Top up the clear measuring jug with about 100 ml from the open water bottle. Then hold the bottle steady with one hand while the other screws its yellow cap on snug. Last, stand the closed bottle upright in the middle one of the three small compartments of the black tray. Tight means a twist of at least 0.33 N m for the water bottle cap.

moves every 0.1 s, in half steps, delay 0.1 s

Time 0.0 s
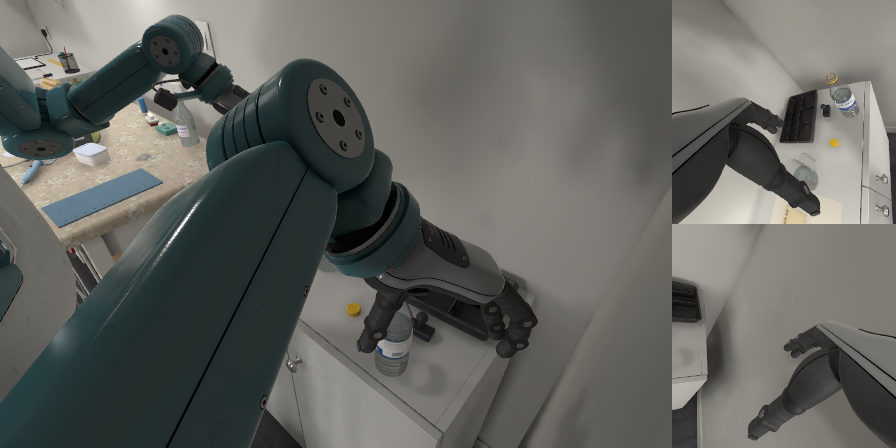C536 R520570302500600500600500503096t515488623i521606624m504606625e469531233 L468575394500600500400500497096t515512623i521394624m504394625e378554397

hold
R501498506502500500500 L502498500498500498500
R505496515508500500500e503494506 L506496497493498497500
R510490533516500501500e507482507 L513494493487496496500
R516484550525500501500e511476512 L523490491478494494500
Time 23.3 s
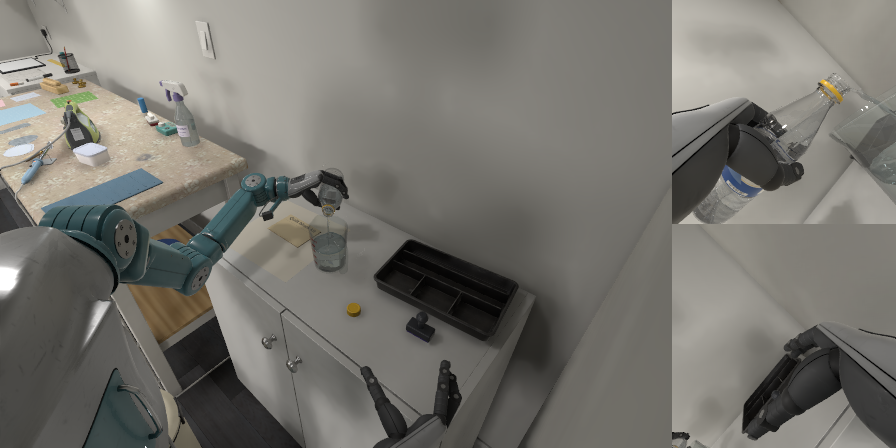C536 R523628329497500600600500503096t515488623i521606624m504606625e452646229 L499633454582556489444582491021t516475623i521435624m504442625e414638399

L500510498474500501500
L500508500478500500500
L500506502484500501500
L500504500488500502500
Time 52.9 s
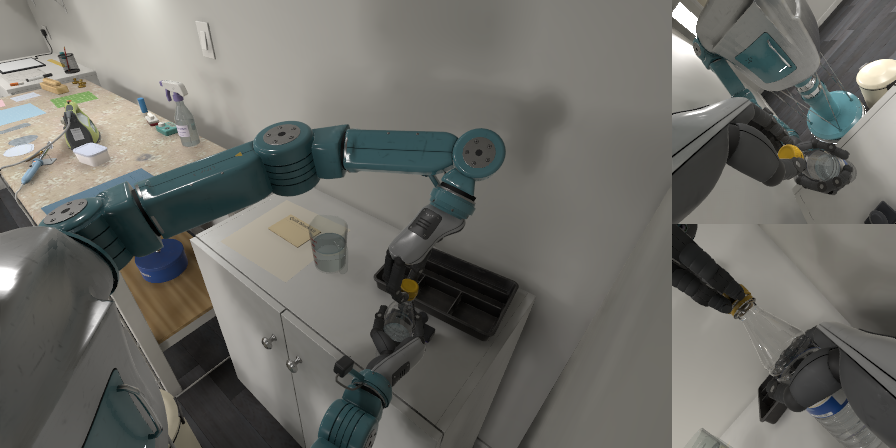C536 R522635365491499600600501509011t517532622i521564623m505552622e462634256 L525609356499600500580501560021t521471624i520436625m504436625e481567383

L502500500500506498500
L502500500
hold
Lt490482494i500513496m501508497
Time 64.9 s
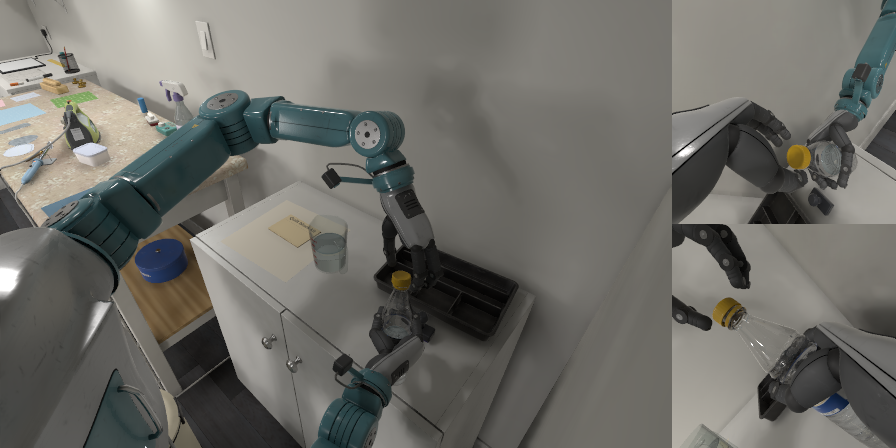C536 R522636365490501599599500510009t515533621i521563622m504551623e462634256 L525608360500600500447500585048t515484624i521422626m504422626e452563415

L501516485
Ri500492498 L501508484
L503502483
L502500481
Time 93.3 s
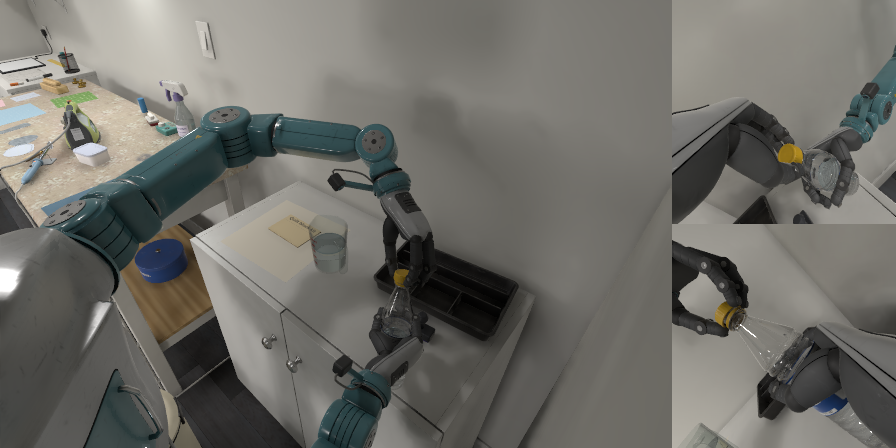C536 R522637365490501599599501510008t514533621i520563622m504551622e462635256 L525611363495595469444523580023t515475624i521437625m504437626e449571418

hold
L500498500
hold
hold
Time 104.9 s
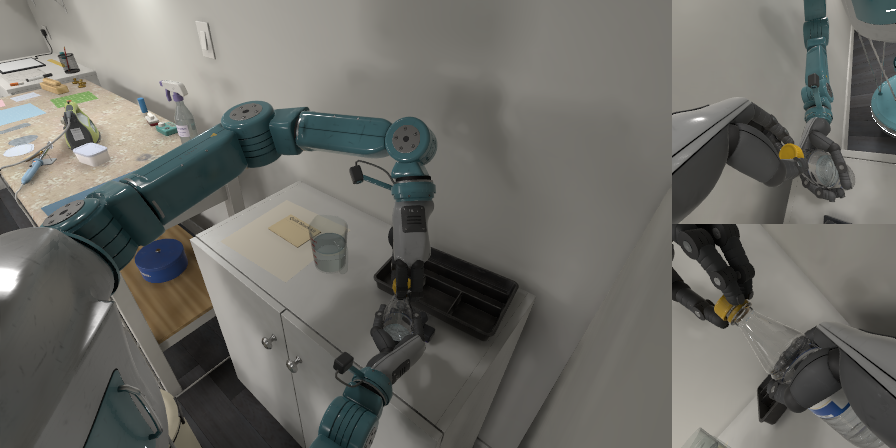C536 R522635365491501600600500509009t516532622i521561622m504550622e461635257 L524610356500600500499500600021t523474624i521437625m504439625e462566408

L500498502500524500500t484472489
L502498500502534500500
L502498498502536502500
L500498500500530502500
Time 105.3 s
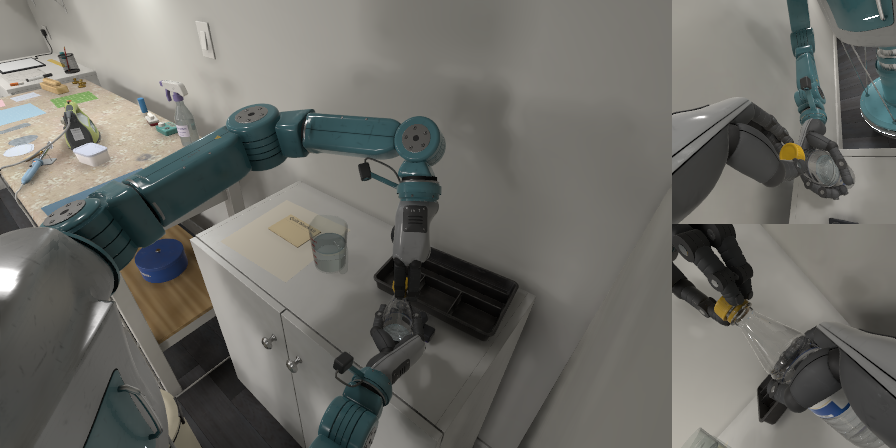C536 R522635365491501600600500509008t516532622i521561622m504550622e461635257 L524609356500600500517500598022t521474624i520436625m504439625e467567404

L500500500500518500500
L500500500
hold
Rt499518494
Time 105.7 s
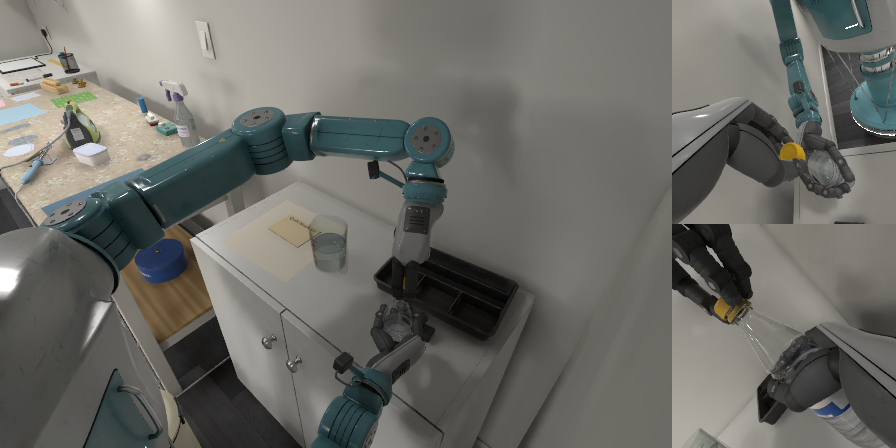C536 R522635365491501600600500509008t516532622i521561622m504550622e461635257 L524609356500600500524500597022t521474624i520436625m504440625e468567403

L500498500502506500500
L498498500502516500500
L498500500502524500500
L500500500500520502500
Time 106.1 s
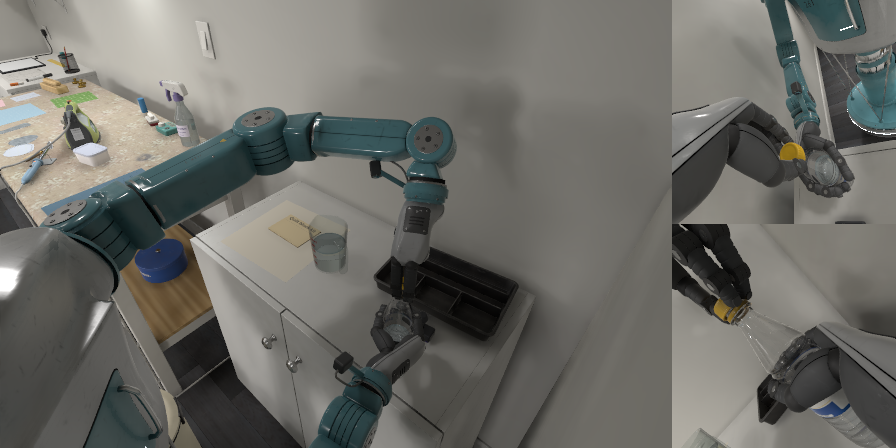C536 R522635365491501600600500509008t515533621i521561622m504550622e461635257 L524609356500600500531500595022t521474624i520436625m504440625e469567401

hold
hold
hold
L500498500502488500500e486492511
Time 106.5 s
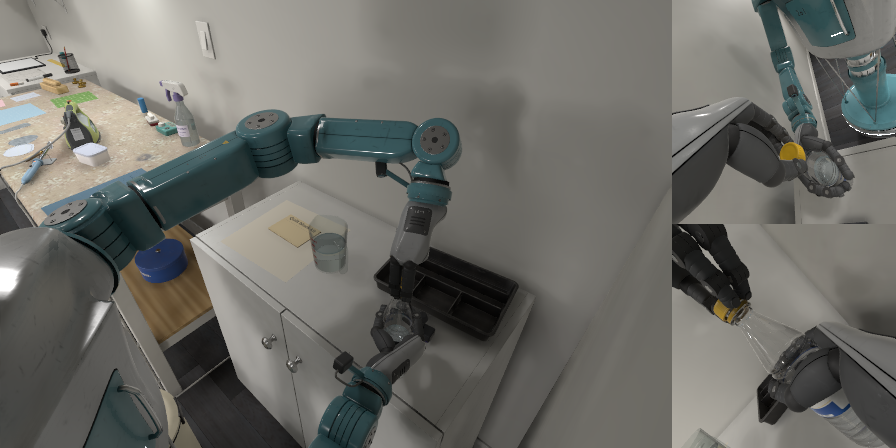C536 R522635365491501600600500509007t515533621i521561622m504550622e461635257 L524609356499600500533500594022t521474624i520436625m504440625e470567400

L498498500502474500500
L496500503500466500500
L498500502500464500500
L500498500502464500500
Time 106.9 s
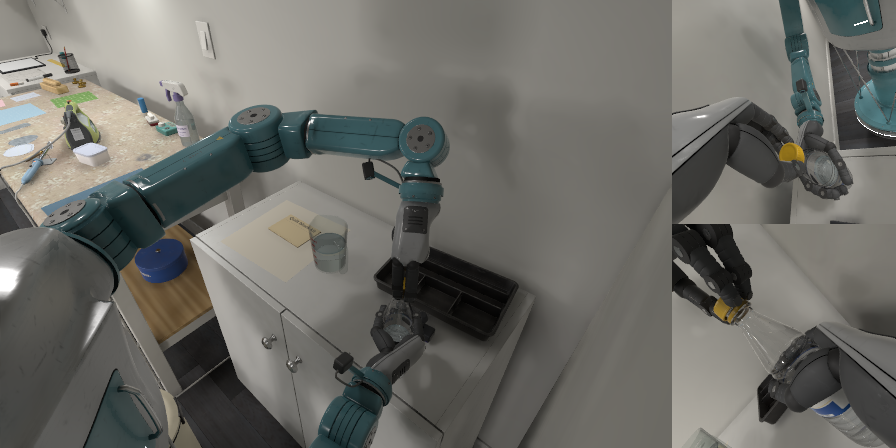C536 R522635365491501600600500509007t515533621i521561622m504550622e462635257 L524609356500600500510500599023t516474624i521436625m504438626e465567406

L498498500502464500500t489472489e467494527
L498500500500464500500
L498498500500466500500
L500498500500478500500
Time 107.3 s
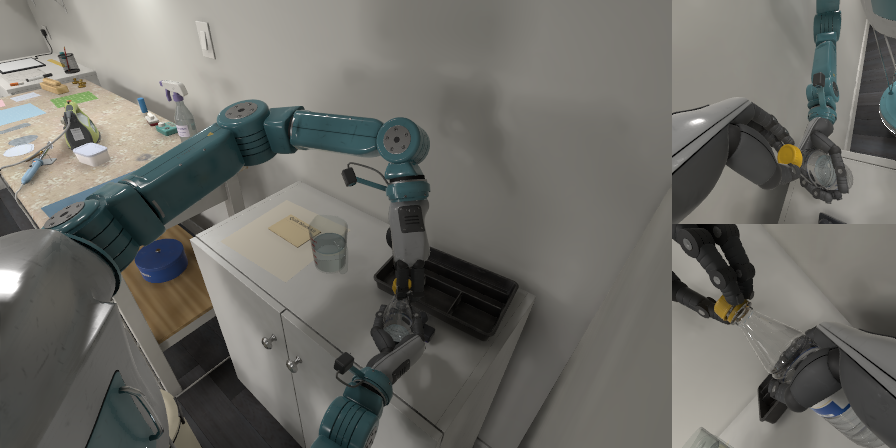C536 R522635365490501600600501510007t515533621i521561622m504550622e462635256 L523609356500600500483500599023t509475624i521438625m505436626e459566410

Lt498472490i499517493m501512495
hold
Lt501472491
hold
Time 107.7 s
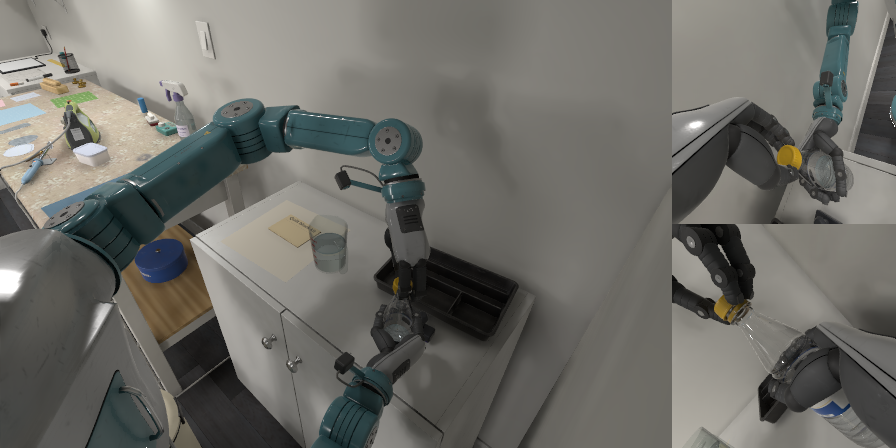C536 R522635365490501600600501510007t515533621i521561622m504550622e462635256 L523609356500600500479500598023t508475624i521438625m505436626e458566411

L502498502502510500500t502472490
L502498502502524500500
L502498502502534500500t503471490e519498482
L500498500500538500500
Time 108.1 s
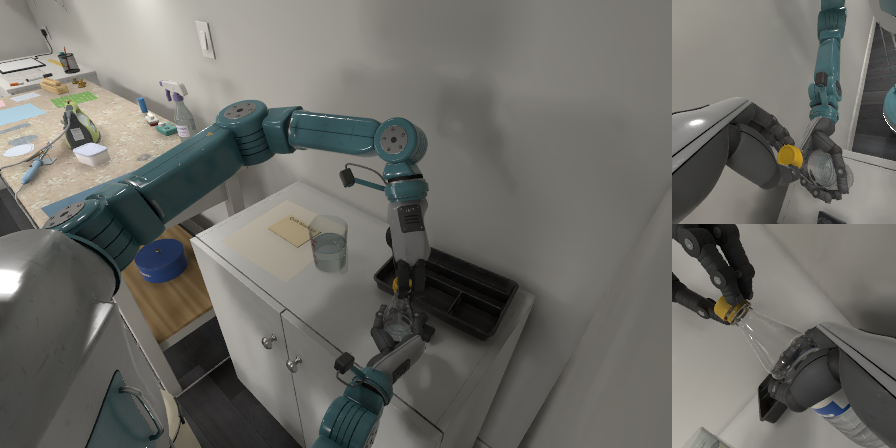C536 R522635365490501600600501510007t515533621i521561622m504550622e462635256 L524609356500600500492500600023t512475624i521438625m505437625e461566409

L500498500500530502500
L500500500502516502500
L500500500502506500500m500509496
hold
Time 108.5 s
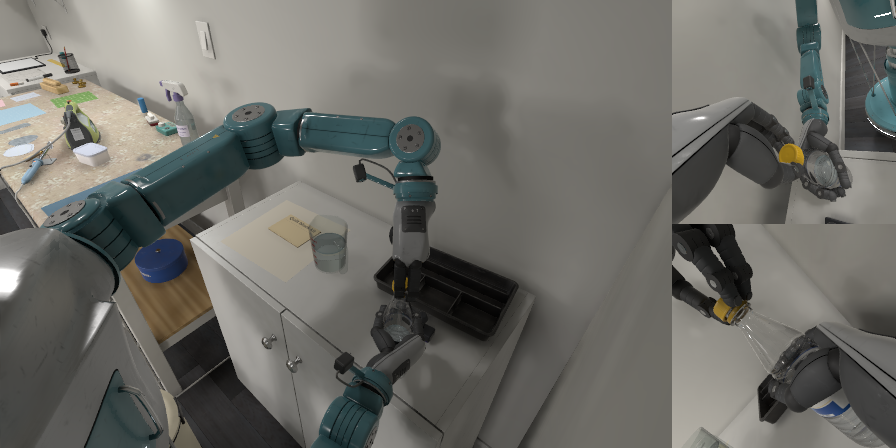C536 R522635365491501600600500509007t515533621i521561622m504550622e462635256 L523609356500600500505500600023t515475624i521437625m505438625e464566407

hold
L500500500500500500500t497477493i499514495m500507497
Lt499492498i500505498m500502499
L500500502t500501500i500499500m500499500
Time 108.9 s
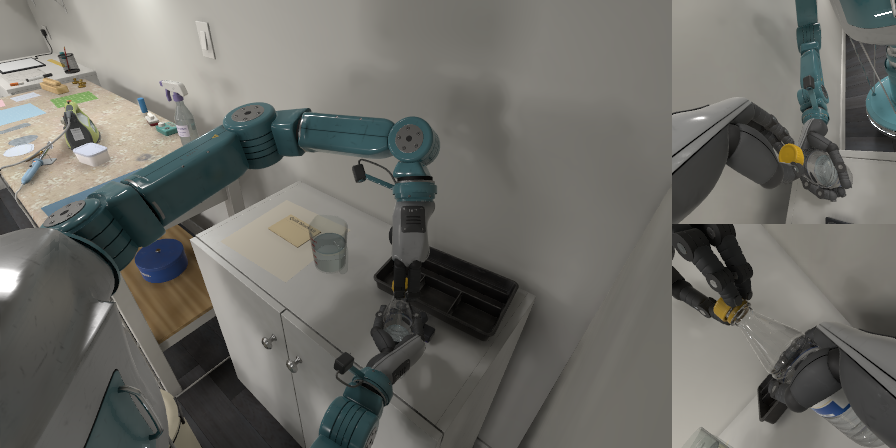C536 R522635365490501600600500510007t515533621i521561622m504550622e462635256 L523609356500600500505500600024t516476624i521436625m504438625e463567407

Lt499501500i500499500m501499500
Lt498502500i500499500m501498500
Lt498502500i500498500m500497500
Lt499505500i500495500m500492500
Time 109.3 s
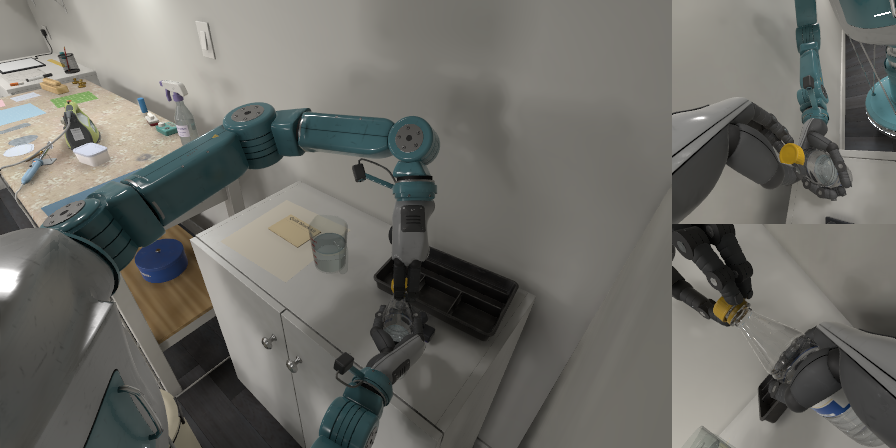C536 R522635365490501599599500510007t515533621i521561622m504550622e462634256 L523609356500600500505500600029t516478625i521434625m505435625e463567407

Lt499507500i500489500m499488500
Rm501496499 Lt500504500i500492500m499491500
Lt500501500
hold
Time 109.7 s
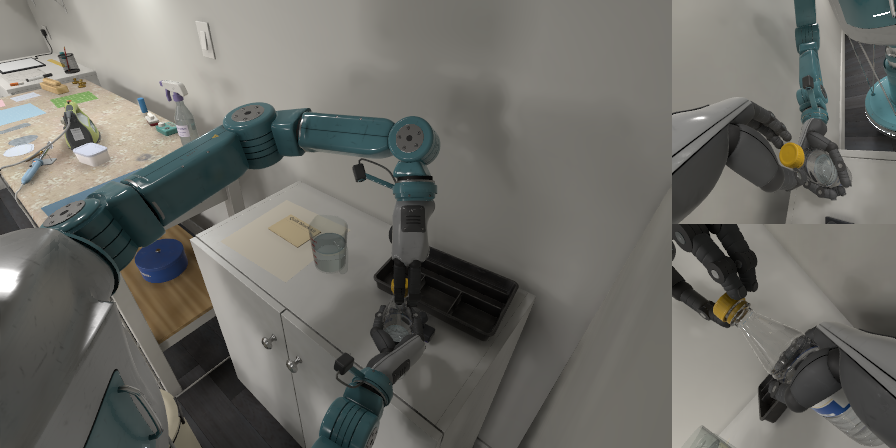C536 R522635365490501599599500510007t515533621i521561622m504550623e463634256 L523609356500600500505500600044t515483625i521425625m504425625e463567407

Lt500499500
Lt500499500
hold
hold
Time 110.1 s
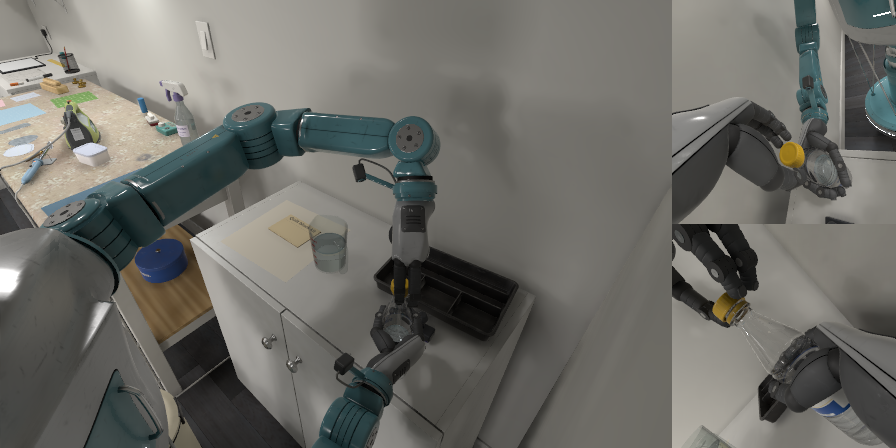C536 R522635365490501599599500510007t515533621i521561622m505550623e463634256 L524609356500600500505500600043t515482625i521425625m504425625e463567407

hold
L500502502500494500500
L500502502500468500500
L498500502500438500500e456490535
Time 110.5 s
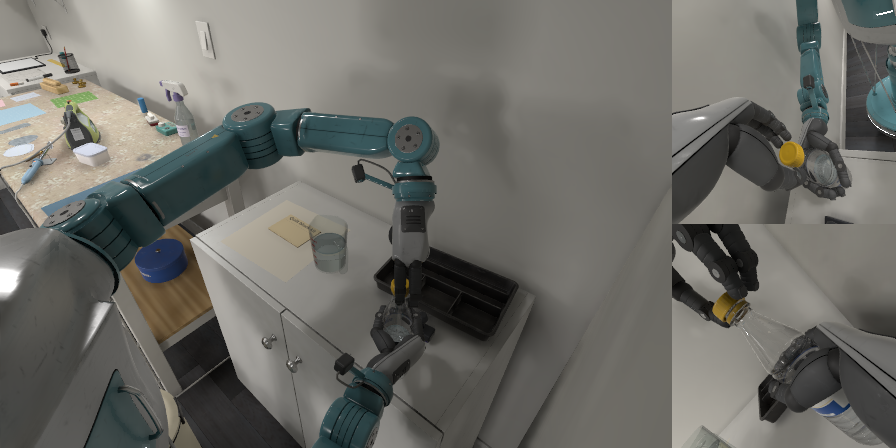C536 R522635365490501599599500510007t515533621i521561622m505550623e463634256 L524610356500600500497500600042t515482625i521425625m504425625e462567408

L498500500500412500500
L500500500500402500500
L500500500498406500500e454478523
L500498500498420498500
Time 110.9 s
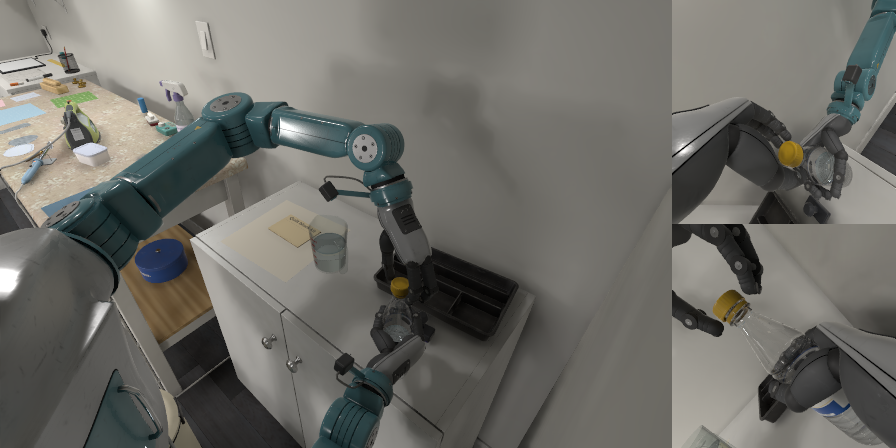C536 R522635365490501599599500510007t515533621i521561622m505550623e463634256 L523610356500600501437499578042t515482625i521425625m504425625e451563415

L500498498498450498500
hold
hold
Rt502517494
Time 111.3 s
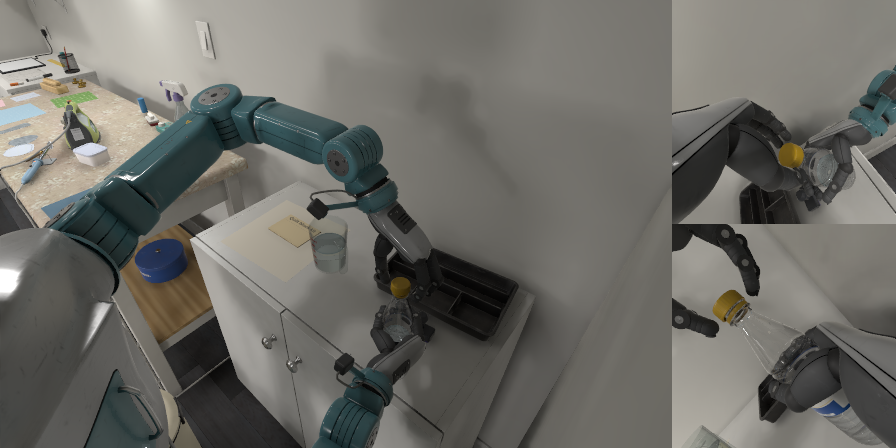C536 R522635365490501599599500510007t515533621i521561622m505550623e463634256 L523610356500600500422500562042t515482625i521425625m504425625e448561416

hold
Rt501509498i500497500m500497499 Lt500495500i500504500m500505500
R500502500t499500500i500499500m500499500
Rt499499500i500501500m500501500 L498500500t500495500i500504500m500505500
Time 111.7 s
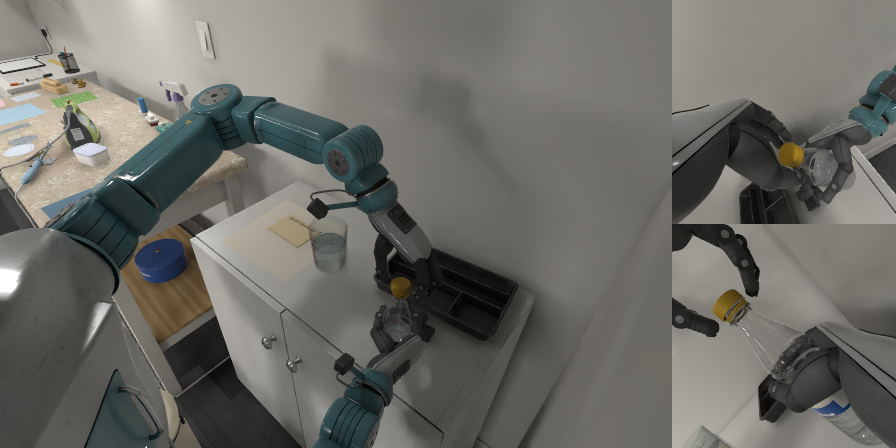C536 R522635365490501599599500510010t515531622i521562623m505551623e463634256 L523610356500600500422500562036t515479625i521427625m504428625e448561416

R500500500t500500499i500501500m500502500 Lt500495500i500504500m500505500
Rt500501500i500502500m500503500 Lt500495500i500504500m500505500
Rt500500499i500502500m500503500 Lt500495500i500504500m500505500
Rt500492501i500512501m500513500 Lt500500499i500504500m500505500
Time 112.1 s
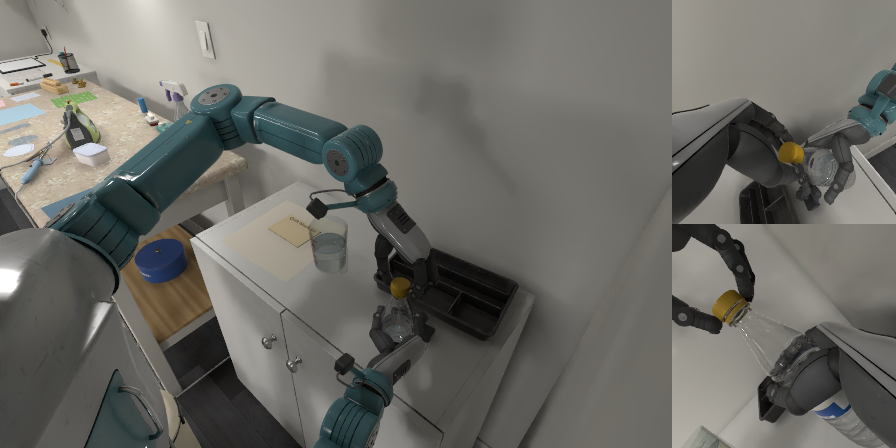C536 R522635365490501599599501510017t515528622i521565623m504554624e463634256 L523610356500600500422500562027t515475625i521432625m504434625e448561416

Rt500484502i500522502m500529501 Lt500501500i500499500m500505500
Rt500475502i499531501m500532500 Lt500490498i499505499m500502499
Rt501477501i499525501m500527501 Lt501478494i499510497m500504498
Rt500483500i500515500m500517500 Lt501477494i499511497
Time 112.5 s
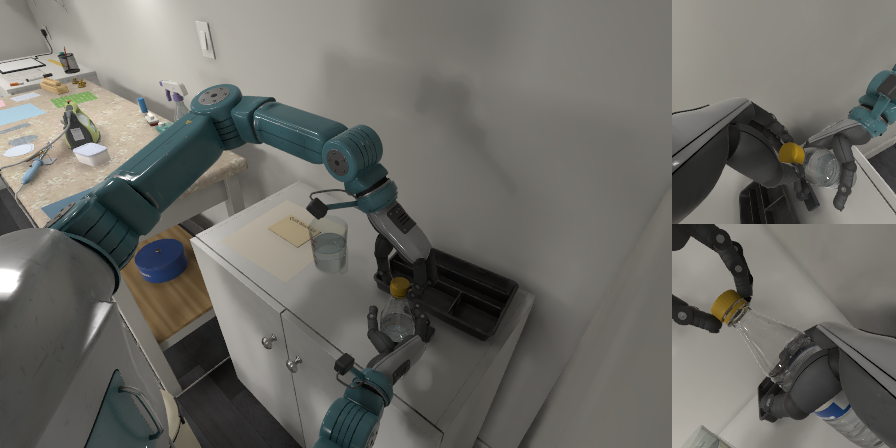C536 R522635365490501599599501510069t515506624i521595625m504586624e463634256 L523610356500600500422500562025t515473624i521433625m504435625e448561416

Rt500493500i500504500m500509501 Lt501481495m500505498
Ri500498500 Li500512497m501507497
Ri500496500
Rt500501500i500496500
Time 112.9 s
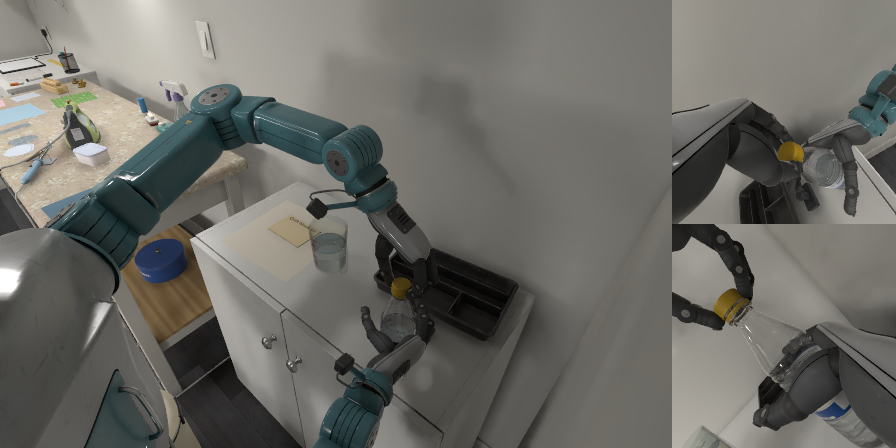C536 R522635365490501599599500510082t515499624i521597625m504595625e463634256 L523610356500600500422500562024t515472624i522433625m504435625e448561416

hold
hold
R500500490t500498500i500501500m500502500 Lt502480494
R502498477t500495500i500505500m500505500 Li499513496
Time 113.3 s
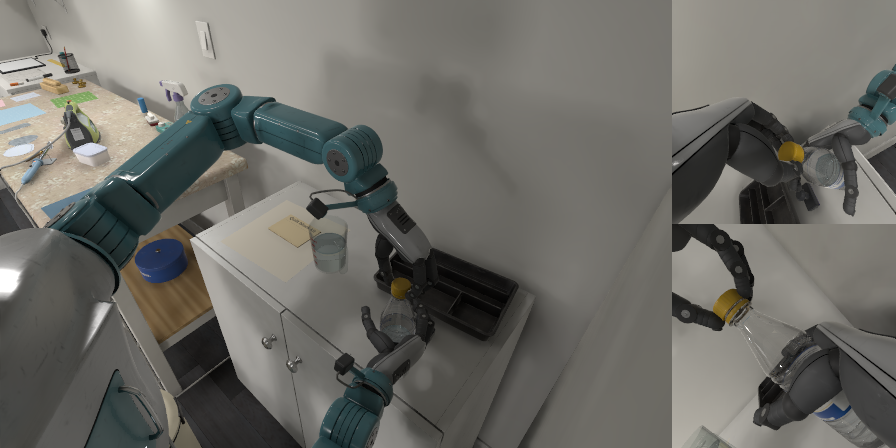C536 R522635364490501599599500510080t515499624i521595625m504595625e463635255 L523610356500600500422500562024t515472624i522433625m504435625e448561416

R504498458 L500490500t502479493m500507497
R506498446 L500478500m500508497
R506498436 L502458500t502477493i498514496
R505496434 L500442500t503475492i498516495m500509497
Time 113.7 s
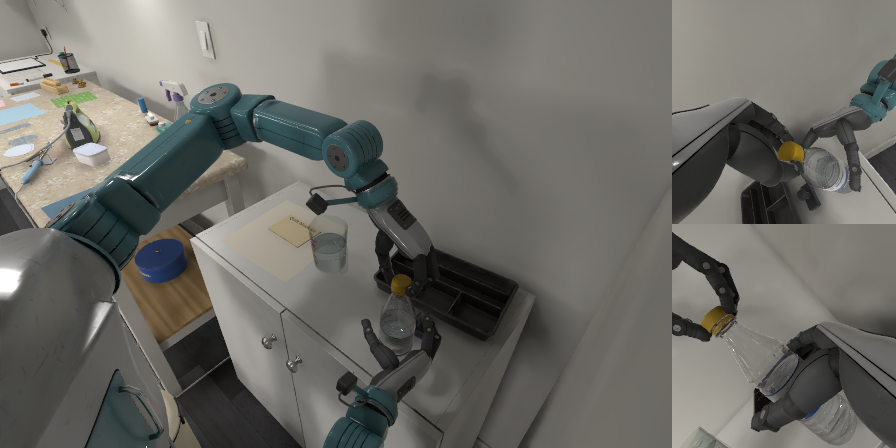C536 R523635354490501599599500510090t515494624i521600625m504599625e463638245 L523606356500600500422500562023t515472624i522433625m504435625e448560416

R506496446 L500430500t503475491e500474492
R503496465e500504469 L503430504e502470489
R501498484 L516440521
L530458539
